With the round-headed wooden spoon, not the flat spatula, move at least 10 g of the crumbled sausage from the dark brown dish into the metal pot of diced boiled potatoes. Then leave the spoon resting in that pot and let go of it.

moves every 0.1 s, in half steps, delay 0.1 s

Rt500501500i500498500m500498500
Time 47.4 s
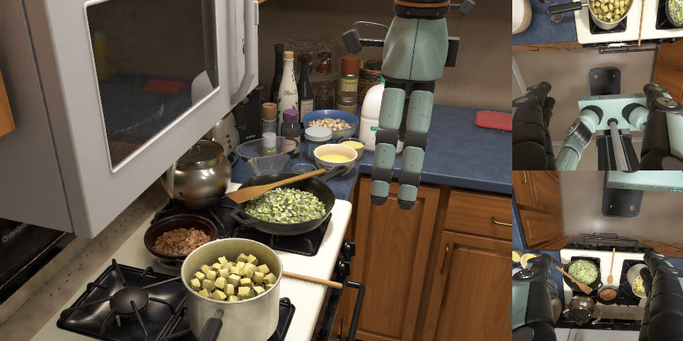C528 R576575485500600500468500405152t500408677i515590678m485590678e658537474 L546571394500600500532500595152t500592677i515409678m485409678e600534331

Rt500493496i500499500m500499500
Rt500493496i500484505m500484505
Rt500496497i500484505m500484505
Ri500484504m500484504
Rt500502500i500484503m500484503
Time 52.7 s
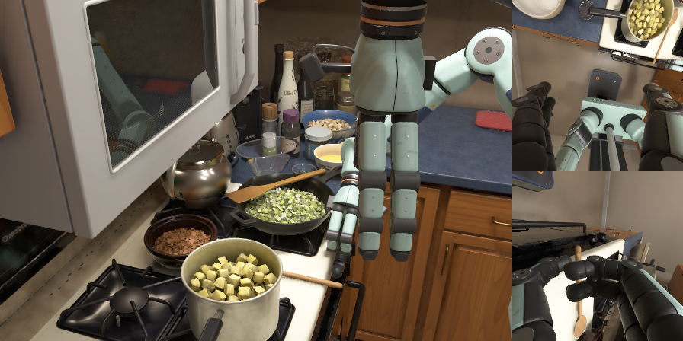C528 R541674465471554421483416448006t500446672i515474621m485474621e622572510 L533571372500600500507500600152t500592677i515409678m485409678e599535322

R487530464
R488524466
R490520474
R492518479
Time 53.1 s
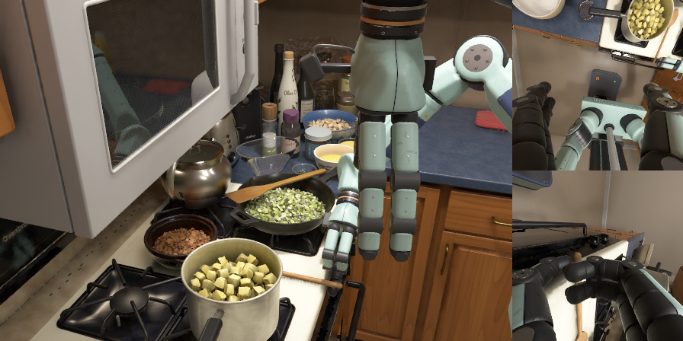C528 R538680458471554421483416448006t500446672i515475619m485475619e617575510 L533571372500600500507500600152t500592677i515409678m485409678e599535322

R495516485
R497514489
R498508494
hold
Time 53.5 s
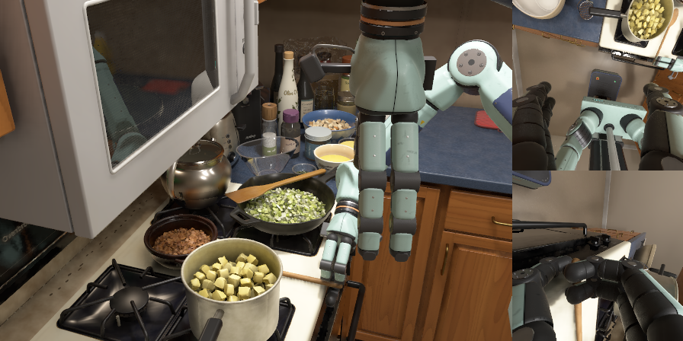C528 R538683456471554421483416448006t500446672i515475619m485475619e616577511 L533571372500600500507500600152t500592677i515409678m485409678e599535322

hold
R500500500t500506499
Rt500518500
Rt500518500
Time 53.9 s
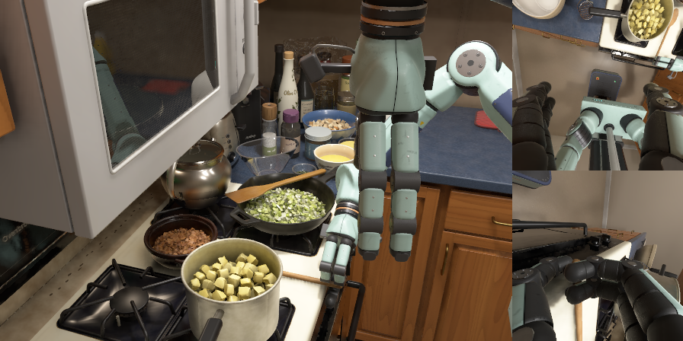C528 R538683456471554421483416448000t500452672i515475619m485475619e616577511 L533571372500600500507500600152t500592677i515409678m485409678e599535322

Rt500518499
Rt500518498
Rt500518497
Rt500518496
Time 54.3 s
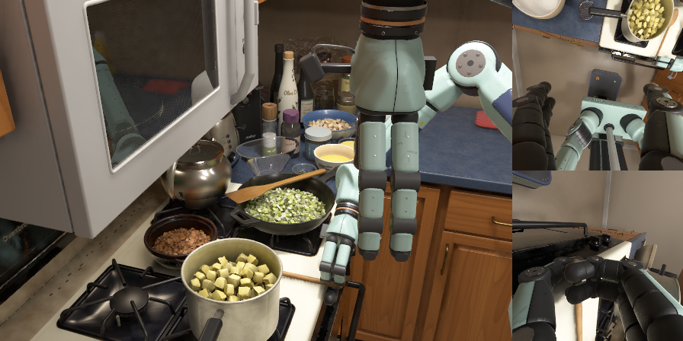C528 R538683456471554421483416448000t500473671i515475619m485475619e616577511 L533571372500600500507500600152t500592677i515409678m485409678e599535322

Rt500517495
Rt500517494
Rt500516493
Rt500516493
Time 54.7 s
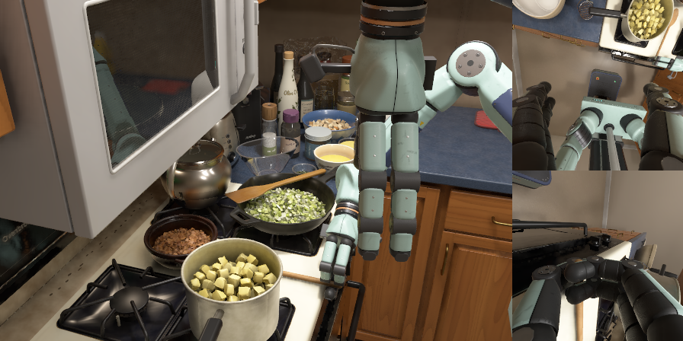C528 R538683456471554421483416448000t500491666i515476619m485475619e616577511 L533571372500600500507500600152t500592677i515409678m485409678e599535322

Rt500516492i500498500
R500498500t500516492i500496500m500498500
R500494500i500494499m500497500
R500486500m500495500
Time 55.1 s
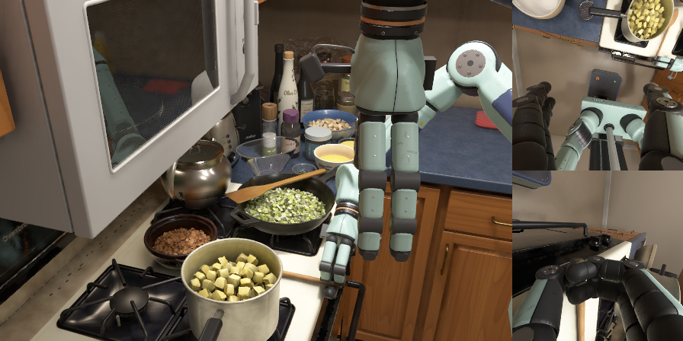C528 R538683456471554421483416448000t500493666i515476619m485476619e616577511 L533571372500600500507500600152t500592677i515409678m485409678e599535322

R500474500
R500462500
R500450500
R500442500
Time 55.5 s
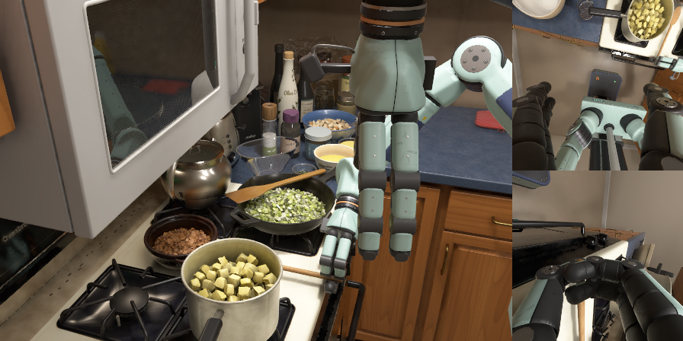C528 R538676456471555421483416448000t500492667i515475619m485475619e619572508 L533571372500600500507500600152t500592677i515409678m485409678e599535322

R500446500e516464476
R499454498
R499472498
hold
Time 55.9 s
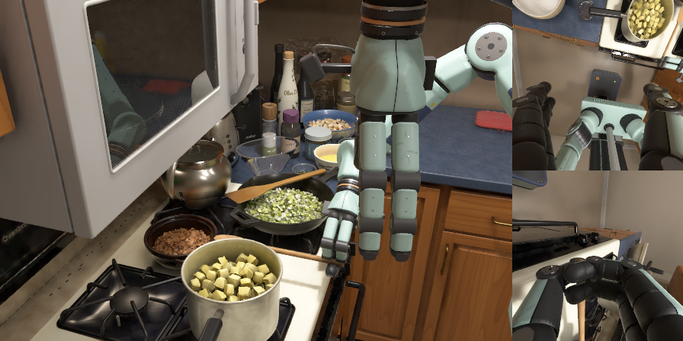C528 R537666456471555421483416448000t500492667i515474618m485474619e622566504 L533571372500600500507500600152t500592677i515409678m485409678e599535322

hold
hold
R489476497496502493500
R475452495493504483500
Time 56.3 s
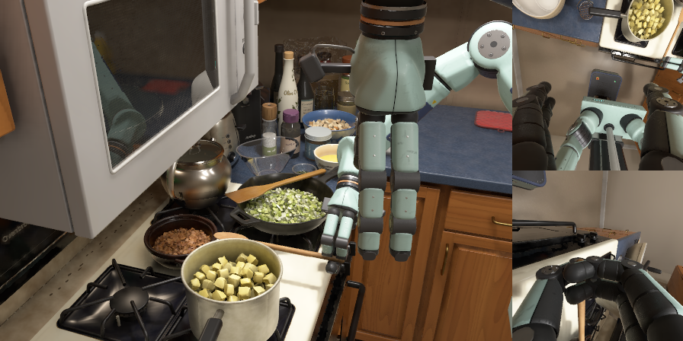C528 R537665456471554421482416449000t500492667i515474618m485474619e621566504 L533571372500600500507500600152t500592677i515409678m485409678e599535322

R465436494491504476500
R457430494488506472500
R447426497485508471500
R438426502483508470500
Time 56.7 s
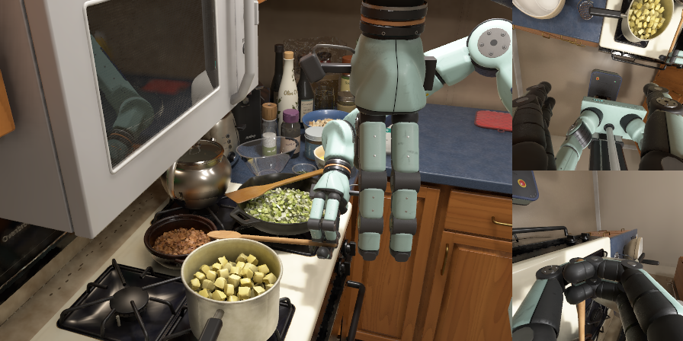C528 R529651455478553418464417457000t500492667i515474618m485474619e616564499 L533571372500600500507500600152t500592677i515409678m485409678e599535322

R431430508483508470500
R426436512481508470500
R425452516481508472500
R427470520482508476500
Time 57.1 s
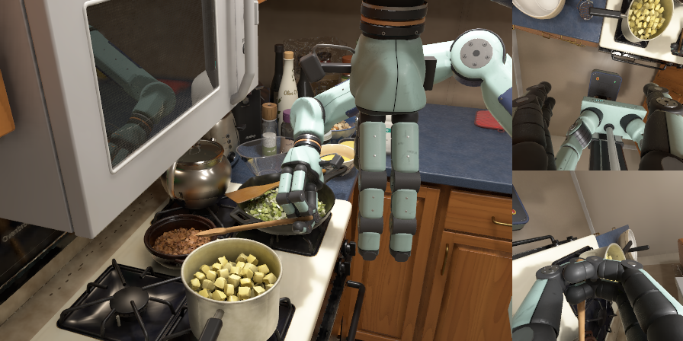C528 R515636456484546413444423469000t500492667i515474618m485474619e604573497 L533571372500600500507500600152t500592677i515409678m485409678e599535322

R431488521484506480500
R439504520484506482500
R455520518490504486500
R472530512494502493500
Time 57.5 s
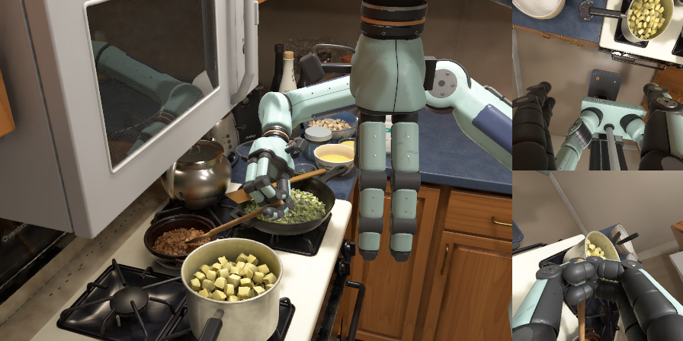C528 R500635461488539409430432480000t500492667i515474618m485474619e591589496 L533571372500600500507500600152t500592677i515409678m485409678e599535322

R483534507498500501500i500501501m500501500
R487536506504500505500i500501502
R489540505509498510500i500502502
R493542504514496512500i500500503m500498502
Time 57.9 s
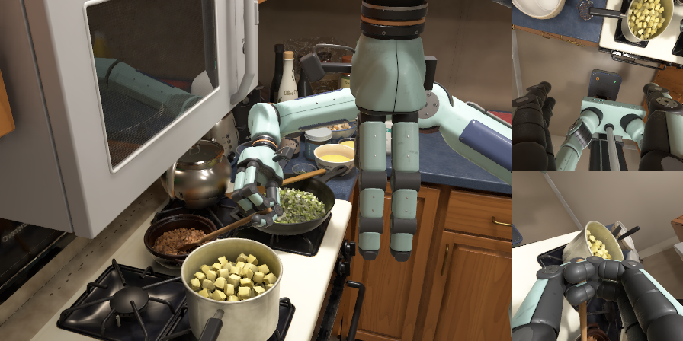C528 R497641462488540409431430479000t500494666i515476618m485477618e588595496 L533571372500600500507500600152t500592677i515409678m485409678e599535322

R494544502519494513500i500498504m500496501
R496544501520492513500i500497502m500494499
R494544502522492510500
R493540504519494509500
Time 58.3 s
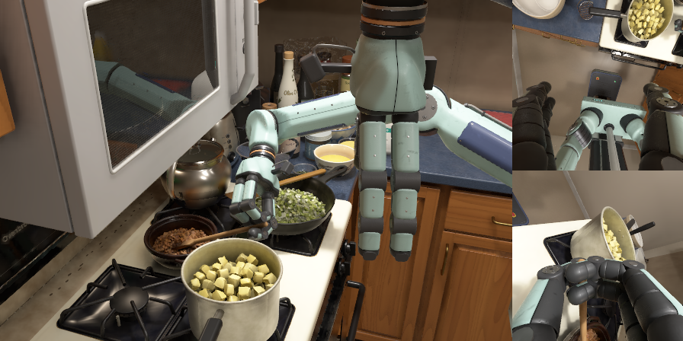C528 R496651463488551415440428466000t500494667i515476619m485476618e586595495 L533571372500600500507500600152t500592677i515409678m485409678e599535322

R491532505517496507500
R491524505512496507500
R494522502511498509500e497488490
R500526500512500511500
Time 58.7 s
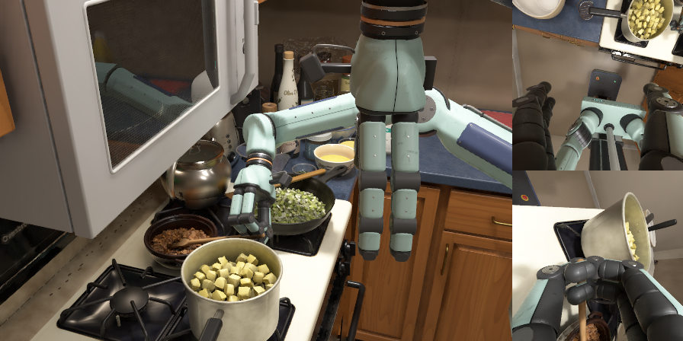C528 R494658464487559420446428456000t500493667i515475619m485475618e585594493 L533571372500600500507500600152t500592677i515409678m485409678e599535322

R506522498511500516500
R508520500510500518500
R510522497508500521500
R509522495511500522500
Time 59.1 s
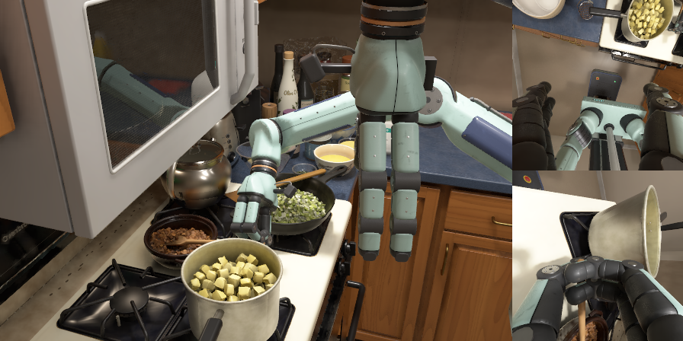C528 R495663464480563425455426450000t500493667i515475619m485475618e590587495 L533571372500600500507500600152t500592677i515409678m485409678e599535322

R509516495510500520500
R510508497510502518500
R510500497508502514500i500499500m500500501
R511492495506500513500i500498501m500501503
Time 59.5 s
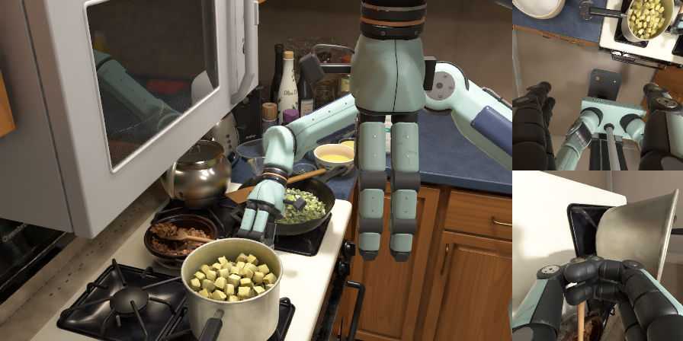C528 R497666463471564429466424445000t500493667i515476619m485474618e596581497 L533571372500600500507500600152t500592677i515409678m485409678e599535322

R509488495505500509500i500496501m500501504
R508486498504500507500i500495500m500500504
R505490496i500494499m500499504
Rm500498503
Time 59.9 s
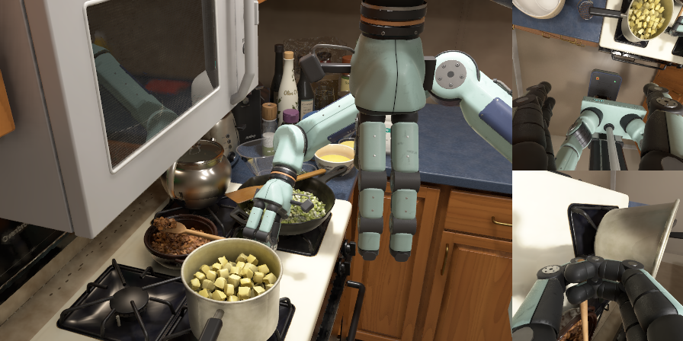C528 R499664462467565431471424442000t500494667i515475618m485476619e600578498 L533571372500600500507500600152t500592677i515409678m485409678e599535322

R500498500
hold
hold
hold
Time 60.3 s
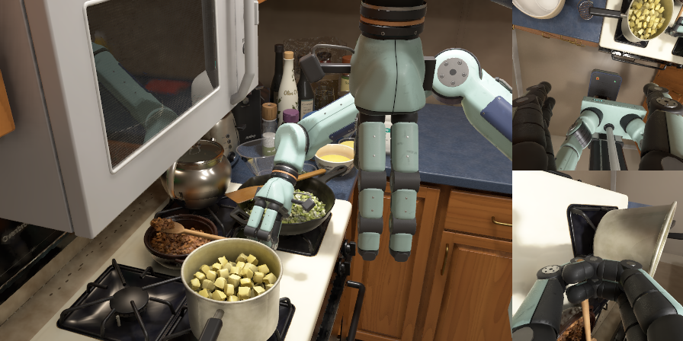C528 R499664462467565431471424442000t500493667i515474617m485475620e600578497 L533571372500600500507500600152t500592677i515409678m485409678e599535322

hold
hold
R502500499501500502500
hold
